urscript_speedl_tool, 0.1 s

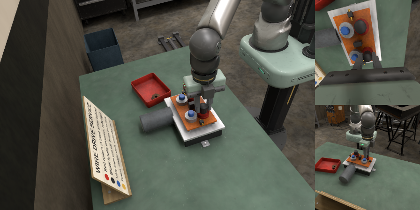R 80 545 507, 0 100 0, 98 0 19, 26. Camera 648, -8 71 70, 99 12 0

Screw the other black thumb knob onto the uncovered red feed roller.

speedl(in_tool([0.000, 0.000, 0.000, 0.00, 0.00, 0.00]), a=5)
rq_move(172)
